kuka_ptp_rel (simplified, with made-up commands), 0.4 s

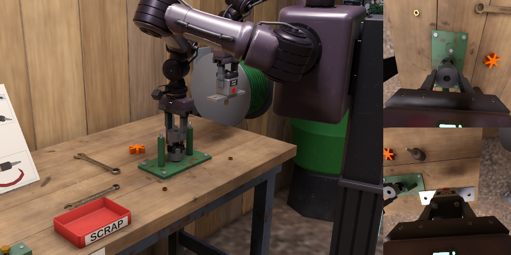R joints 138 48 -123 130 -74 26 2, 376 -193 227, 0 0 -100, -27 -96 0, 56. L joints 108 16 -116 101 -67 12 67, 449 37 103, 0 0 -100, 96 -28 0, 51. Torso joints 753. Base. Camera -168 1164 578, 42 -84 -33, -89 -45 1

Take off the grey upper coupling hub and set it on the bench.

R: PTP_REL {A1 -0.04, A2 -0.08, A3 0.01, A4 -0.08, A5 0.02, A6 0.01, A7 0.00}
R: GRIP(45.8)
L: PTP_REL {A1 1.95, A2 5.27, A3 2.10, A4 13.05, A5 -1.33, A6 -2.56, A7 7.18}
L: GRIP(40.9)
